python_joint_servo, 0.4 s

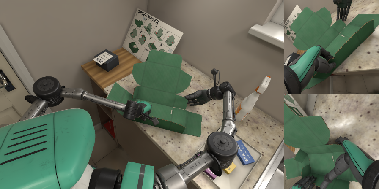R joints 104 57 -106 48 142 -82 38, 577 -361 1001, -25 91 -35, 63 -13 -77, 96, tips 15 -36 107, 21 130 107, 4 130 108, -12 131 104, -30 124 85. L joints 103 2 -95 98 56 -77 82, 438 -176 962, 4 -1 -100, -94 34 -4, 0, tips 17 -39 124, 21 -52 125, 6 -49 124, -12 -45 121, -28 -49 109. Torso joints 237. Base. Camera -49 -207 1708, 65 7 -76, 17 -98 5
right.servo_j([1.816, 0.990, -1.850, 0.844, 2.482, -1.426, 0.665])
right.gripper.move(0.096)
right.move_thumb(0.015, -0.036, 0.107)
right.move_index(0.021, 0.130, 0.107)
right.move_middle(0.004, 0.130, 0.108)
right.move_ring(-0.012, 0.131, 0.104)
right.move_little(-0.030, 0.124, 0.085)
left.servo_j([1.796, 0.037, -1.650, 1.707, 0.975, -1.348, 1.427])
left.gripper.move(0.000)
left.move_thumb(0.017, -0.039, 0.124)
left.move_index(0.021, -0.052, 0.125)
left.move_middle(0.006, -0.049, 0.124)
left.move_ring(-0.012, -0.045, 0.121)
left.move_little(-0.028, -0.049, 0.109)
torso.move(0.237)
base.move(0.000, 0.000, 0.000)

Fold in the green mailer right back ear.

right.servo_j([1.812, 1.056, -1.826, 1.044, 2.469, -1.284, 0.765])
right.move_thumb(0.015, -0.036, 0.106)
right.move_middle(0.004, 0.131, 0.108)
right.move_little(-0.031, 0.125, 0.084)
left.servo_j([1.785, 0.033, -1.664, 1.699, 0.970, -1.339, 1.428])
left.move_thumb(0.019, -0.071, 0.108)
left.move_index(0.019, -0.034, 0.117)
left.move_middle(0.005, -0.041, 0.120)
left.move_ring(-0.012, -0.043, 0.120)
